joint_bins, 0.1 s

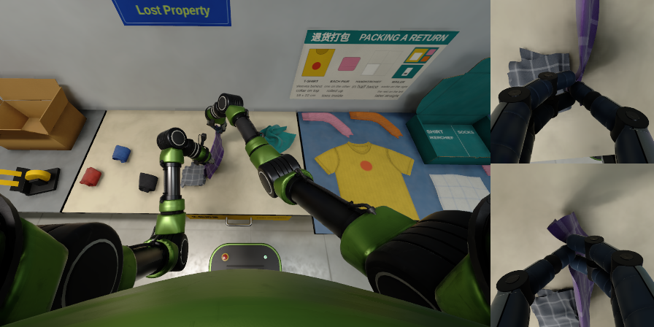R joints -27 40 50 32 -58 119, 684 133 939, 15 4 -99, -25 -96 -7, 0, tips 0 -5 145, 12 3 147, -12 4 146. L joints 3 2 108 39 -105 79, 509 178 938, 27 1 -96, -25 -96 -8, 0, tips 0 6 146, 12 -5 147, -12 -3 146. Torso joints 708. Base. Head 0 62. Camera 99 2 1694, 47 0 -88, 0 -100 0

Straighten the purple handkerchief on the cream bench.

130 122 134 132 131 128 0 128 128 128 128 128 128 128 128 128 122 126 128 121 132 130 0 128 128 128 128 128 128 128 128 128 128 128 128 128 128 128
